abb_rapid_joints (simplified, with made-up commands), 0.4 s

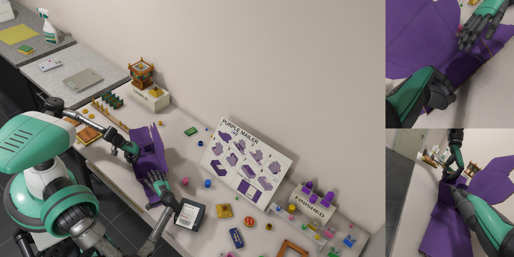R joints 23 47 -31 100 101 -56 -60, 442 -114 859, 3 40 -92, 28 88 39, 29, tips 56 104 74, 27 144 97, 5 153 102, -18 145 97, -40 123 84. L joints 73 55 -84 123 50 -61 47, 436 93 902, -6 1 -100, -89 46 6, 3, tips 15 -36 124, 21 -55 125, 4 -54 125, -13 -51 122, -28 -53 109. Torso joints 280. Base. Camera -49 -924 2267, 47 53 -71, 79 -62 5
T_ROB_R: MoveAbsJ [22.8,46.8,-31.0,100.0,101.2,-56.2,-60.1], v10, fine, tool0;
T_ROB_R: g_MoveTo 29.3;
T_ROB_R: Set_thumb [55.9,104.1,73.9];
T_ROB_R: Set_index [26.9,143.6,97.0];
T_ROB_R: Set_middle [4.8,153.2,101.7];
T_ROB_R: Set_ring [-18.0,145.3,96.9];
T_ROB_R: Set_little [-40.2,123.3,84.4];
T_ROB_L: MoveAbsJ [72.9,54.8,-84.1,122.7,49.7,-61.4,47.4], v10, fine, tool0;
T_ROB_L: g_MoveTo 3.3;
T_ROB_L: Set_thumb [15.2,-35.9,124.2];
T_ROB_L: Set_index [20.6,-54.9,124.9];
T_ROB_L: Set_middle [4.0,-53.5,125.2];
T_ROB_L: Set_ring [-12.8,-50.7,122.0];
T_ROB_L: Set_little [-27.8,-52.8,108.8];
Set_torso [280.5];
Set_base [0.0,0.0,0.0];

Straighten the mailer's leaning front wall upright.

T_ROB_R: MoveAbsJ [24.0,46.3,-32.3,98.8,100.2,-57.5,-58.4], v20, fine, tool0;
T_ROB_R: Set_thumb [56.0,104.5,74.0];
T_ROB_R: Set_index [26.9,142.9,97.1];
T_ROB_R: Set_middle [4.8,153.2,101.6];
T_ROB_R: Set_ring [-17.5,144.8,97.5];
T_ROB_R: Set_little [-38.9,111.0,95.8];
T_ROB_L: MoveAbsJ [76.3,46.0,-83.2,113.3,61.9,-72.9,46.3], v100, fine, tool0;
T_ROB_L: g_MoveTo 0.0;
T_ROB_L: Set_thumb [19.6,-69.9,107.9];
T_ROB_L: Set_index [19.5,-36.4,116.4];
T_ROB_L: Set_middle [4.7,-44.1,119.9];
T_ROB_L: Set_ring [-12.8,-50.6,122.1];
T_ROB_L: Set_little [-27.7,-52.4,108.9];
Set_base [0.1,0.0,0.0];
